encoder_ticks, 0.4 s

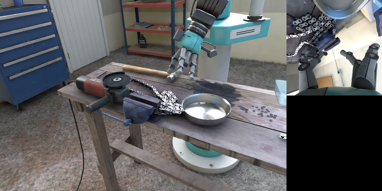R joints -55 51 107 26 -4 -27, 450 385 148, 59 8 -80, 13 97 20, 41, tips 0 -35 122, 19 83 111, 0 21 123, -19 83 111. Camera 716 899 404, -25 -83 -50, -94 34 -8
1419,2632,3263,2347,2000,1735,41,0,-35,122,19,83,111,0,21,123,-19,83,111

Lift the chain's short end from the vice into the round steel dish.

1490,2669,3162,2221,2115,1711,29,0,-25,122,19,86,109,0,19,123,-19,86,109
